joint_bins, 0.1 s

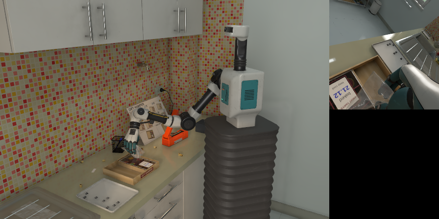R joints 32 8 78 39 -92 -60, 556 -201 119, 3 -3 -100, 43 90 -1, 11, tips 15 30 124, 21 57 125, 4 56 125, -13 51 122, -28 53 109. Torso joints 438. Base. Camera 752 1368 860, -23 -93 -29, -97 25 -2

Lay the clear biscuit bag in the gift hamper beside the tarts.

128 128 129 128 128 128 27 128 128 128 128 128 128 128 128 128 128 128 128 128 127 128 128 137 132 132
